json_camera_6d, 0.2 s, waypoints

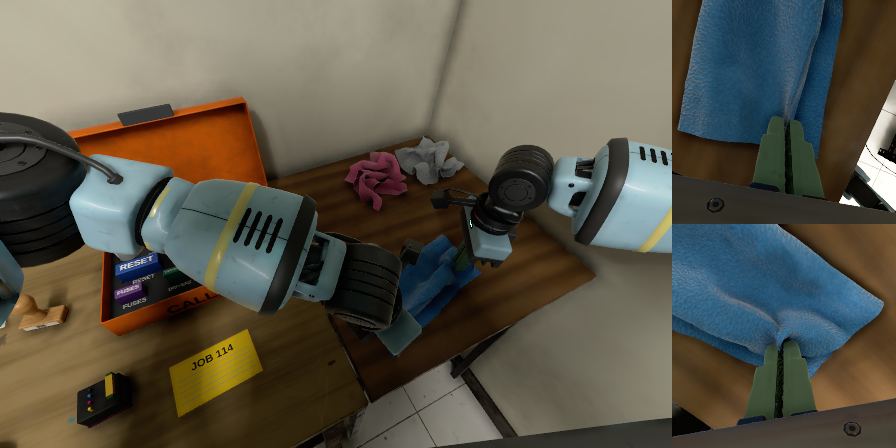R 233 73 566, -9 65 76, 14 -74 65, 2. L 85 161 487, 27 47 84, 60 61 -53, 2. Base. Head -6 49. Camera 1306, 0 -66 -75
{"right": {"position": [0.233, 0.073, 0.566], "rotation": [-0.986, -0.162, 0.023, 0.138, -0.744, 0.654], "gripper": 0.002}, "left": {"position": [0.085, 0.161, 0.487], "rotation": [0.756, -0.645, 0.112, 0.595, 0.606, -0.528], "gripper": 0.002}, "base": [0.000, 0.000, 0.000], "head": [-0.099, 0.850]}

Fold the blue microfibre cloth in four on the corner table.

{"right": {"position": [0.233, 0.073, 0.567], "rotation": [-0.985, -0.171, 0.025, 0.145, -0.742, 0.655], "gripper": 0.003}, "left": {"position": [0.087, 0.163, 0.487], "rotation": [0.759, -0.642, 0.110, 0.591, 0.608, -0.530], "gripper": 0.003}, "base": [0.000, 0.000, 0.000], "head": [-0.107, 0.848]}
